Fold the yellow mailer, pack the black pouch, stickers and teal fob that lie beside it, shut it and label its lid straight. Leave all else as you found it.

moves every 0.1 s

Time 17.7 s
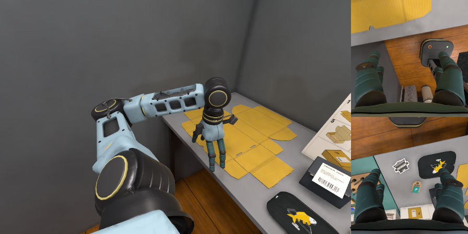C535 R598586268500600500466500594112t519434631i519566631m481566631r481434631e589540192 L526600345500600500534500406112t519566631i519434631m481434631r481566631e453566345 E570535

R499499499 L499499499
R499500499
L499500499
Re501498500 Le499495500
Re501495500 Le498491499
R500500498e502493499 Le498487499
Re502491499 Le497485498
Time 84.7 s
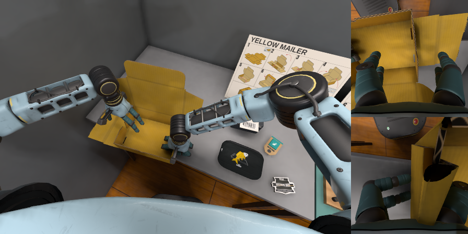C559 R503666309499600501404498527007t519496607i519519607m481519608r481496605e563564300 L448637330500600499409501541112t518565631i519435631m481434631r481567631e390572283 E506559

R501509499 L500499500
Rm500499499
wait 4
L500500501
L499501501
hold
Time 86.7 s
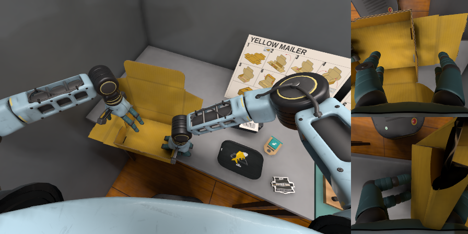C559 R502667309496600502404496527008t519496607i519519607m481519607r481496605e563564300 L448637331500600499409501541112t518566632i519434631m481434631r481567631e390572283 E506559

hold
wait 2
R499501501500500500500
hold
hold
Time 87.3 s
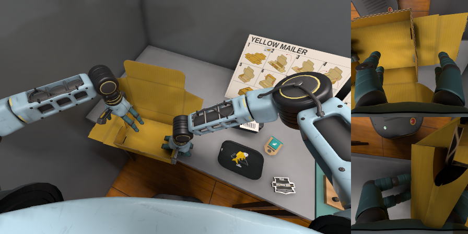C559 R502667309494600502404494527008t519496607i519519607m481519607r481496605e565564299 L448637331500600499409501541112t518566632i519434631m481434631r481567631e390572282 E506559

R500501500t500502499i500496499m500497499r500502500
hold
hold
R501506498498500496500m500497499 L502500498501501500500
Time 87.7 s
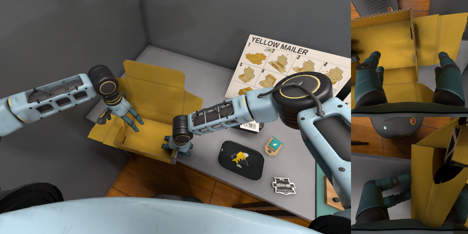C559 R502666309495600502404494527006t519497607i519519607m481519607r481497606e565564299 L448637330500600499409501541112t518566632i519434631m481434631r481567631e390572282 E506559

R501513497497500493500t500501500 L504500496501502500500
R502515496497500493500 L505500496
hold
hold
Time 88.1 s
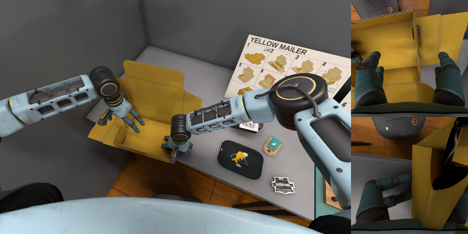C559 R502667309497600501404497527006t519497607i519520607m481520607r481498606e563565300 L449637330500600500410500543112t518566632i519434631m481434631r481567631e390572283 E506559

R501514497
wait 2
R501510497t500502499i500494498m500494498r500503499
R501505497t500505496i500488493m500488493r500508494
R501501497t500508493i500483489m500483489r500512490
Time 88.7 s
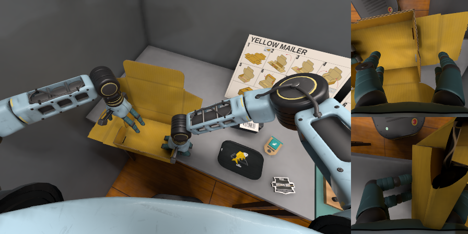C559 R502667309497600501404497527004t519499606i519519607m481519607r481499605e563565299 L449637330500600500410500543112t518566632i519434631m481434631r481567631e390572282 E506559

R501496497i500483488m500483488 L497499499501500500500
R501492497 L488499491502499499500
R502489497r500511489 L476500483504498498500
R509491491499501496500 L462501473505497496500
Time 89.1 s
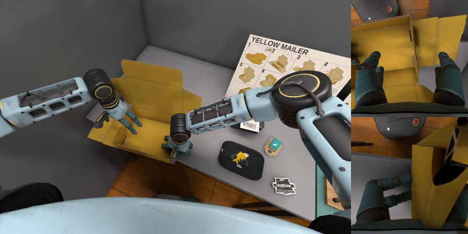C559 R503664308499600500404499527003t519499606i519518607m481518607r481499606e564563299 L445637327502600502409501542112t518566632i519434631m481434631r481567631e388571278 E506559

R516494484499503496500e507491501 L451502466507496495500
R524497478499505497500e515492500 L444504462508495493500
R529499474499507498500e524498497 L443509461509495492500
R531500472499507499500e530504494 L447522465510495489500
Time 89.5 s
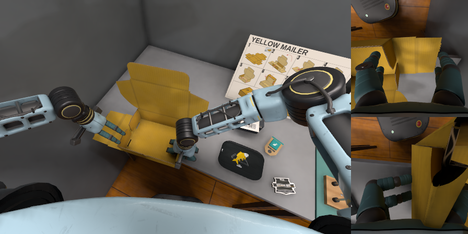C559 R509664303500600500405501531003t519499606i519518607m481518607r481499606e569561299 L431639318508599510408503538112t518566632i519434631m481434631r481567631e377557262 E506559

R532501472499508499500 L452535469512495486500
R529501473499507499500 L456546473514495484500
R525501477499506499500e524506492 L460552477515495483500
R518503483499504498500e517509493 L468552483514496485500
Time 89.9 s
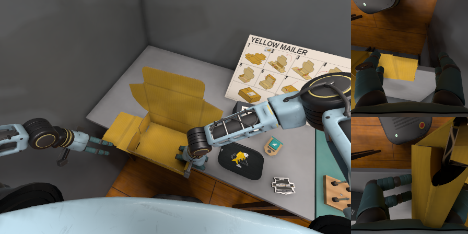C559 R518664295500600500408500539003t519499606i519518607m481518607r481499606e578562297 L416653309524594525407515534112t518566632i519434631m481434631r481567631e374546251 E506559

R510506490e510512494 L480551489512497487500
R505509495499501497500e501512496 L489547494510498489500
R503509498e496510498 L496541499508498491500e501522508
R502508499498501496500 L498533502506498494500
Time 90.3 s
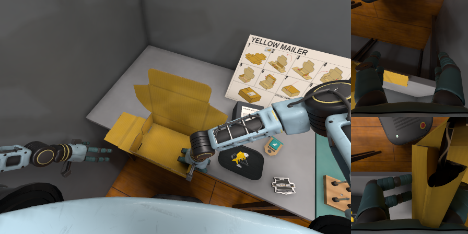C559 R520665293500600500408500540003t519499606i519518607m481519608r481500606e582565295 L413667307534587535409523534112t518566632i519434631m481434631r481567631e374553253 E506559

R502507499 L499528503505499495500
R502507499 L500526503504499495500
R501506499498500495500t500506494m500483487 L501524503503500494500
R501506500 L502525507504499493500
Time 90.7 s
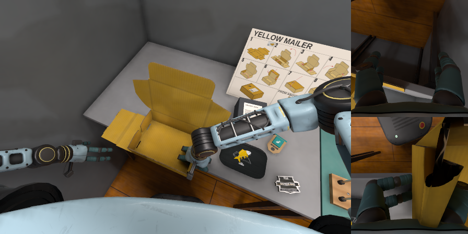C559 R519659293499600500409499540003t519499606i519519608m481519608r481500606e584561295 L413667309536585538408524533112t518566632i519434631m481434631r481567631e374554254 E506559

R501505499497500494500 L507528518505499492500
Re477488502 L512529528505498491500e522549492
Re474483502 L516525533505498492500e527546495
Re473483500 L514518530504497494500e529536497
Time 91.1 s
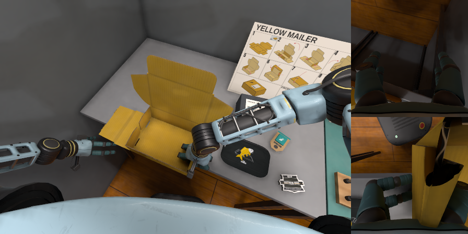C559 R519654293499600500409499540003t519499606i519519608m481519608r481500606e583556297 L417669316541581541410529534112t518566632i519434631m481434631r481567631e375561254 E506559

Re481493496 L507513520e527522498
R502505499r500510489e485499495 Le522510500
Re486501496 L503503503e515502500
Le511499500
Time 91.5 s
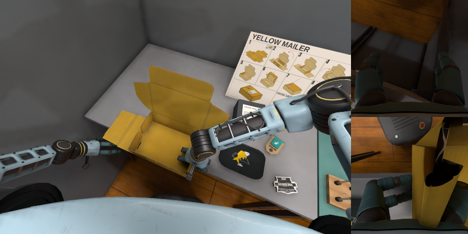C559 R519664293499600500409499541003t519499606i519519608m481519608r481500606e582565296 L419683321543579544410531532112t518566632i519434631m481434631r481567631e380578254 E506559

hold
hold
hold
hold
R502509499 Lt500491500i500510500m500510500r500490500
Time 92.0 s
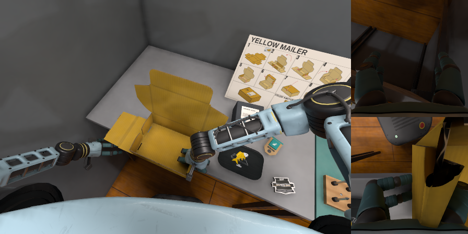C559 R519667293499600500409499540003t519499606i519519608m481519608r481500606e581567295 L419686321542579544410530532112t518566632i519434631m481434631r481567631e382580254 E506559

R502511499 L500498499t500488500i500512500m500512500r500487500
R502512499 L500489495499499497500t500490499i500512499
R502512499497500493500 L500479492497498495500t500491499i500511499m500510499r500490499
Rm500483488 L503467491495499491500t500490499i500512499m500510499r500490499
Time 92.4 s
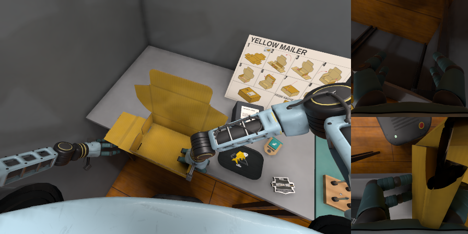C559 R519667294498600500409498540003t519499606i519519607m481519607r481500605e581567295 L419683320543579544410532531089t518553631i519448631m481446632r481553631e381578254 E506559

L506458493493500489500t500488495i500513492m500511498r500489497e486470493
L510453495492503487500t500488488i500512488m500511491r500488490e487470494
L514452497492506487500t500493491i500507491m500510490r500493493e489471494
L518452500496512489500t500495493i500504494m500505491r500494491
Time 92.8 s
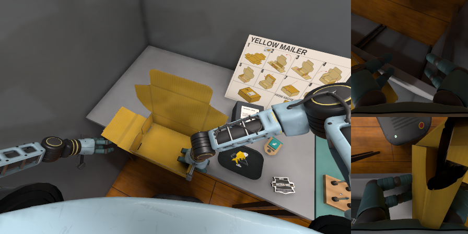C559 R519667294498600500409498540003t519499606i519519607m481519607r481500605e582567296 L421670318553576537415545529060t518539622i519462622m481460625r481540625e377569252 E506559

L522453502500519491500t500499500i500502500m500502500r500497500
L525455504505524494500t500494499i500509498m500508501r500490499
L528458505509526497500t500490497i500515495m500514498r500485497
L530462504510527502500i500514495m500514496r500485496
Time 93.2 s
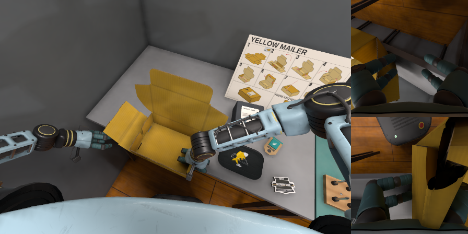C559 R519667294498600500409498541003t519499606i519519607m481519607r481500605e582567296 L428656318565571527427549547047t518533620i519469619m481469623r481531622e375562253 E506559

L533466502509526506500r500491496
L535470501503523510500t500508501i500489502m500488497r500510498
L535475500495519514500m500483497
L531481500486511516500m500482497
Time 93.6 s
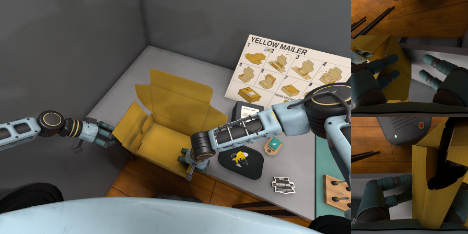C559 R519667294498600500409498541003t519499606i519519607m481519607r481500605e582567296 L438646318564575514438541567048t518534619i519469618m481468619r481531619e375560256 E506559

L527487500480504517500m500488498
L523490500477497517500m500492498
L521493499476492515500
L523494497476490513500
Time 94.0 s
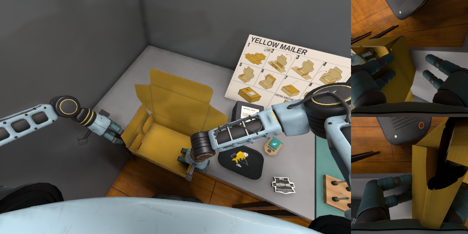C559 R519667294498600500409498541003t519499606i519519607m481519607r481500605e582567295 L446643317551586495432544559056t518537619i519464619m481464618r481536619e378570260 E506559

L527497494478489510500m500491499
L528502493482489506500
L527506492487491503500
L522511494491493501500m500490500
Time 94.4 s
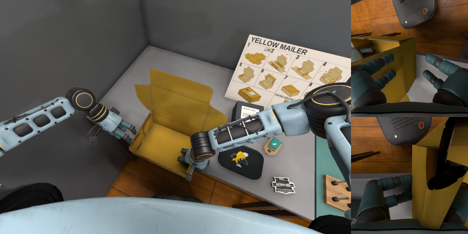C559 R519667294498600500409498541003t519499606i519519607m481519607r481500605e582567295 L452643315545588483423548542056t518537619i519464619m481465618r481536619e384578265 E506559

L517513495494495501500
L511511498i500497500m500489500
L507508499i500496501
L503505499500499500500m500490500
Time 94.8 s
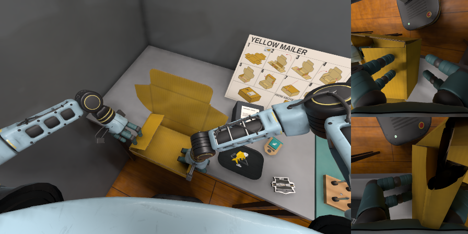C559 R519667294498600500409498541003t519499606i519519607m481519607r481500605e582567295 L457646314546587480421550535056t518537619i519465618m481464618r481536619e386582266 E506559

L502503500i500497501
Li500497501m500490500
hold
hold
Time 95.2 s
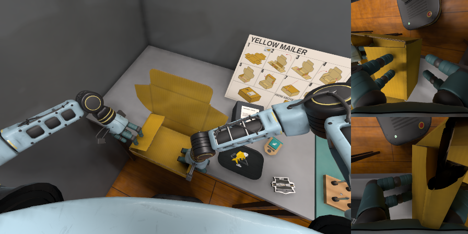C559 R519667294498600500409498541003t519499606i519519607m481519607r481500605e582567295 L457646314546587480421550535057t518537619i519463619m481462619r481536619e386582266 E506559

L504507501501500501500t500492494i500508494m500505494r500493494
L508513502501500502500m500508494
L511518504502500504500t500493494i500508494m500508494r500493494
L513519505502500506500t500496496i500505496m500506496r500495496
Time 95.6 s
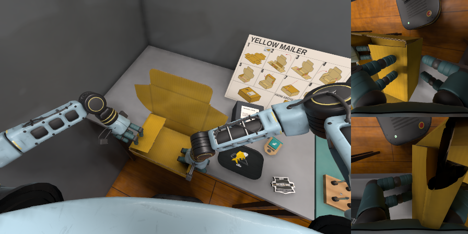C559 R519667294498600500409498541003t519499606i519519607m481519607r481500605e581567296 L459648314545587481420549535043t519529613i519470614m481470614r481529613e388584267 E506559

L515518506504500510500t500497497i500504497m500504497r500497497
L517517508506500515500t500498497i500500501m500500501r500497497
L515519507508500519500t500497498i500499501m500499501r500497498
L511520507510500522500t500496499r500497499
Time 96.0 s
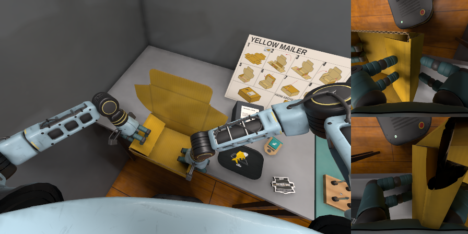C559 R519667294498600500409498541003t519499606i519519607m481519607r481500605e581567296 L463652316536592484416539537037t519526610i519473612m481472612r481526610e393588271 E506559

L506521505510500522500t500496499r500496499
L501520504510500521500t500495500r500496500
L498519503509500520500t500499500r500494500
L497517502509500518500t500498499i500505498m500506498r500496498
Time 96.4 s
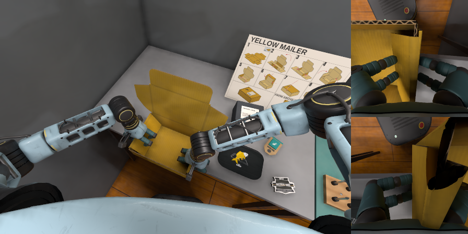C559 R519667294498600500409498541003t519499606i519519607m481519607r481500605e581567296 L464658318514599493409516539033t519521609i519472612m481471613r481522609e398592274 E506559

L497513501506500513500t500493495i500515493m500515493r500490493
L497509501504500508500t500488492i500522487m500523487r500484488
Lt500489492i500519488r500484487
L499503500t500489493i500513490m500513490r500483490
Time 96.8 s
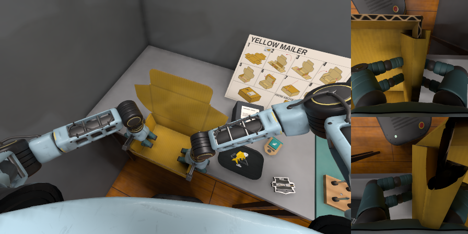C559 R519667294498600500409498541003t519499606i519519607m481519607r481500605e582567295 L463661318500600500408500539013t519515606i519485606m481485607r481515605e401594275 E506559

L500502499t500488493i500509493m500509493r500484491
L500501499i500505497m500505496r500486493
L502501498i500502499m500502498
L502502498m500503498
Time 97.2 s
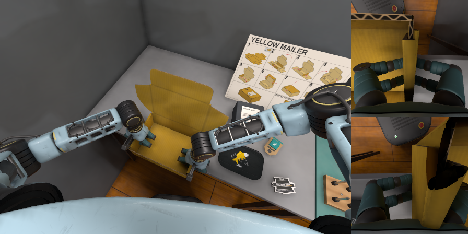C559 R519667294498600501409498541003t519499606i519519607m481519607r481500605e582567295 L462662319500600500408499539004t519510605i519489603m481489604r481509604e401593275 E506559

L502502498
L502502498
L502502498
Lm500504498r500490492
L502502498
Li500504499
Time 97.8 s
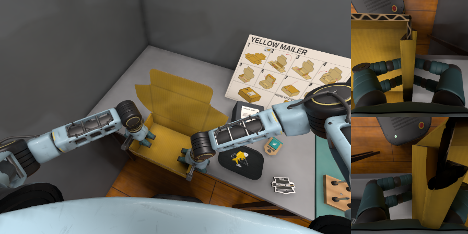C559 R519667294498600500409498541003t519499606i519519607m481519607r481500605e582567295 L462662319500600501408500539004t519509605i519488604m481488604r481508604e401593275 E506559

Lt500494494
hold
Lt500495495i500502500m500502500r500492493
Lt500497496i500499502m500499502r500494496
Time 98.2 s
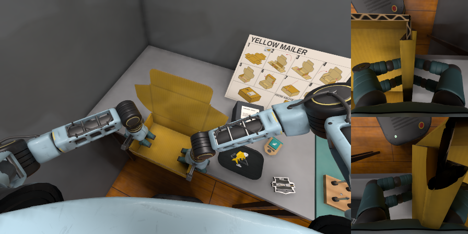C559 R519667294498600500409498541003t519499606i519519607m481519607r481500605e582567295 L462662319500600501408500539004t519509605i519488604m481488605r481508604e401593275 E506559

Lt500498497i500496504m500496503r500496497
L503506498t500499498i500495504m500495503r500498498
L503509498t500500498i500495503r500499499
L503512497t500498498i500499501m500499501r500498499
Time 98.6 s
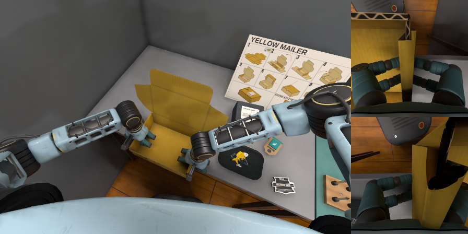C559 R519667294498600501409498541003t519499606i519519607m481519607r481500605e582567295 L462663319500600501408500539009t519509605i519484608m481483608r481508603e401593275 E506559

L503513497t500496499i500505497m500504497r500497502
L503513497i500505497m500504497
L503513497t500497500m500503498r500497502
L503513497i500501500m500501500
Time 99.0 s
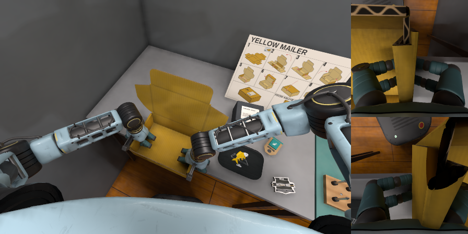C559 R519667294498600501409498541003t519499606i519519607m481519607r481500605e582567295 L462665319500600501408499539005t519508605i519486606m481486606r481508605e402594275 E506559

L503515497t500500502
hold
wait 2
Lr500498500
hold
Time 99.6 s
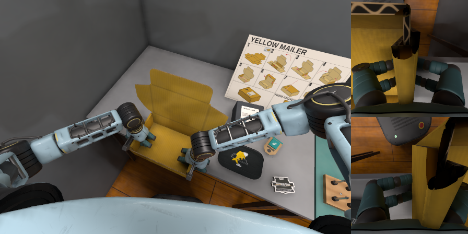C559 R519667294498600500409498541003t519499606i519519607m481519607r481500605e582567296 L462665320500600501408500539006t519509607i519486606m481486606r481508605e402594276 E506559

hold
R502508500 L503500497r500499500
R502504500497500494500 L503484497t500499500r500499500
R502500499498500495500 L503464497t500502500i500498500m500498500r500502500
R502496499 L502445498t500504499i500495500m500495500r500503499
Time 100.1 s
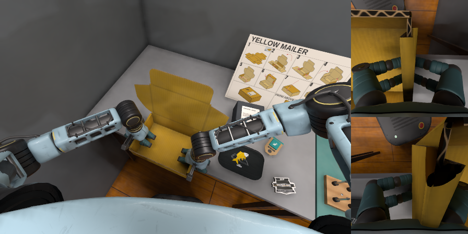C559 R519666293498600500409498541003t519499606i519519607m481519608r481500606e582566294 L462660318500600500408500539009t519511608i519486607m481485606r481511607e401593274 E506559

R502492499 L496434500500498500500t500511500i500489502m500490503r500512500
R502490498499499496500 L487434503500494500500t500516503i500489504m500489505r500517503
R501492498 L473442509499487500500m500492504r500515504
R501496501i500484488 L462452515499482500500t500507502r500508503
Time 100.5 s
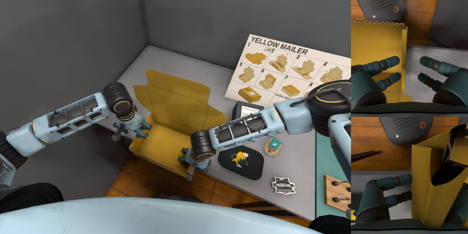C559 R520664293500600500408500540003t519499606i519518607m481518608r481499606e582565295 L458640320500600501405500532035t519526610i519475610m481475610r481525610e396587276 E506559

R506498512499497498500 L458462517499480500500r500502502
R512500524499494499500 L462470516500481500500
R518500535499491499500 L474480511500486501500
R521501542500490499500 L486489505
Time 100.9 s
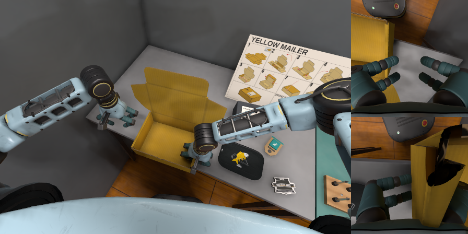C559 R523663300500600499406501534003t519498606i519518607m481518608r481499606e584563295 L447631325500600501401500514036t519526610i519474610m481474611r481526611e390581274 E506559

R523501546500489499500e503490501
R524501548500489499500 L499499500
R524500548500489499500 L500500499500500500500m500499500
R523500547500489498500
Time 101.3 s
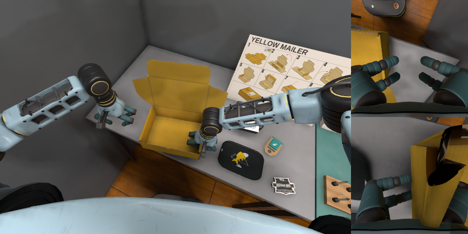C559 R529664313500600500403500524003t519499606i519518607m481518608r481499606e586561294 L446631325499600500401499512036t519526610i519474610m481474611r481526611e389580274 E506559

R522500544500490498500
R520500539500491498500
R514500527500493499500
hold
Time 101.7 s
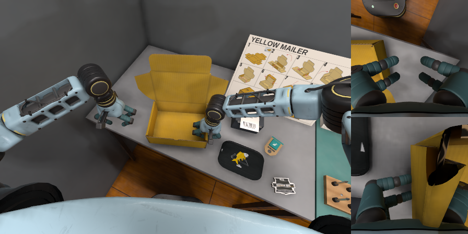C559 R535664326500600500401500513003t519498606i519518607m481518608r481499606e586561294 L446631325500600500401500512036t519526610i519474610m481474611r481526611e389580274 E506559

hold
R502500501
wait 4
R501501499
R502501498 L501500498
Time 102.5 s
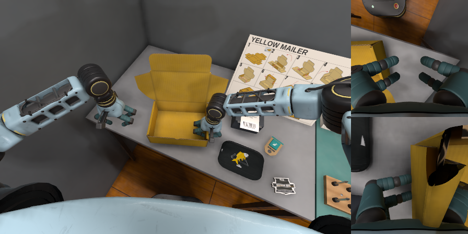C559 R536664327500600500401500512003t519498606i519518607m481518608r481499606e586561294 L446631325500600500401500512036t519526610i519474610m481474611r481526611e389580274 E506559

Rt500507493i500485489
hold
hold
hold
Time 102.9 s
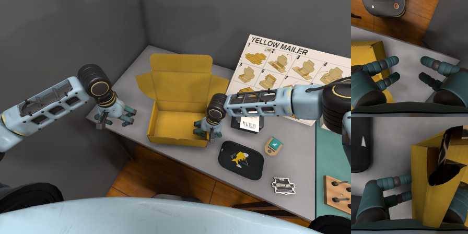C559 R536664327500600500401500512003t519499606i519518607m481518608r481499606e586561294 L446631325500600500401500512036t519526610i519474610m481474611r481526611e389580274 E506559

R501506499
R501510499
R501510499
hold
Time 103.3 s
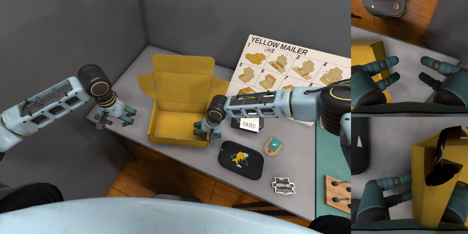C559 R536666327499600500401499512003t519499606i519518608m481519608r481499606e586562294 L446631325500600500401500512036t519526610i519474610m481474611r481526611e389580274 E506559

hold
hold
hold
R500500499500500500500
hold
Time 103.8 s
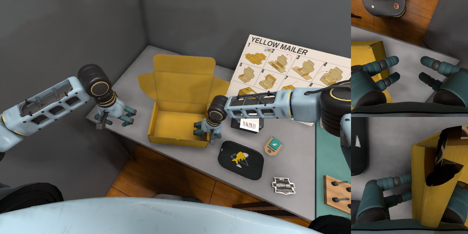C559 R536666327497600500401497512003t519499606i519518608m481519608r481499606e587563293 L446631325500600500401500512036t519526610i519474610m481474611r481526611e389580274 E506559

hold
L501499499
Rt500506494i500487491m500486490r500510491
Rt500503497i500494496m500494496r500504496
Rt500499500i500501500m500501500r500499500
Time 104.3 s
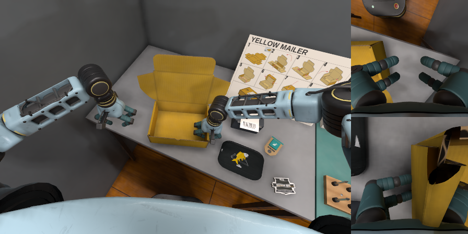C559 R536666327497600500401497512004t519498606i519519608m481519608r481499606e587563293 L446631325500600500401500512036t519526610i519474610m481474611r481526611e389580274 E506559

Rt500497500i500503500m500503500r500497500
Rt500495500i500504500m500504500r500495500
Rt500483501i500511507m500511508r500482501
Rt500480502i500516510m500516510r500479502
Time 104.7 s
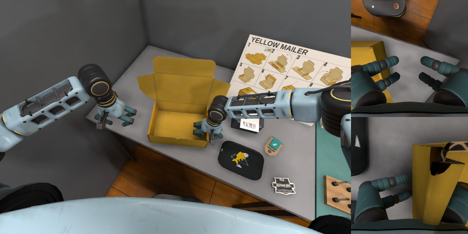C559 R536666327498600500401498512022t519487607i519526611m481525611r481489607e587563293 L446631325500600500401500512036t519526610i519474610m481474611r481526611e389580274 E506559

Rt500484502i500513508m500518510r500483502
R500501499i500510506m500518509r500490502
Rt500497501i500509505m500517507
R500503499i500509504m500517506
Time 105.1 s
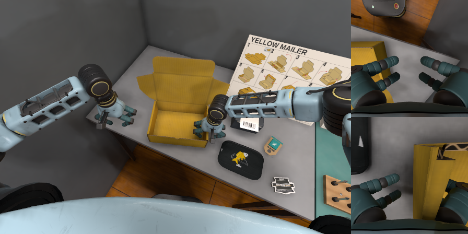C559 R536665327497600501401497512041t519476609i519533617m481532617r481476609e587562294 L446631325500600500401500512036t519526610i519474610m481474611r481526611e389580274 E506559

R500494499499500496500m500516505
R500480499499501495500i500507502m500516504
R500462499
R500444499i500494496m500499498e511466500
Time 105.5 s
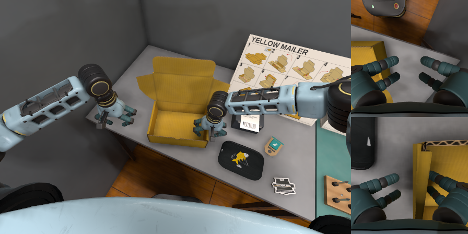C559 R536658327501600500401501513047t519475609i519538620m481544622r481475609e588559293 L446631325500600500401500512036t519526610i519474610m481474611r481526611e389580273 E506559

R505440494500508499500i500490493m500486492
R512445488500517500500i500489491m500484489
R519461482499529500500i500491493m500486490
R524476478499537500500
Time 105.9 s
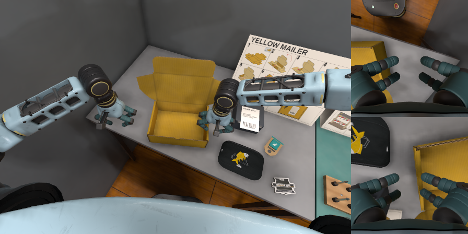C559 R539643324501600500405501530035t519475609i519526611m481527612r481475609e594549291 L446631325500600500401500512036t519526610i519474610m481474611r481526611e389580274 E506559

R526488475499543500500i500498498
R528494474499545500500e528494480
R528496473500547500500e528496478
R528497473500547500500e527496476
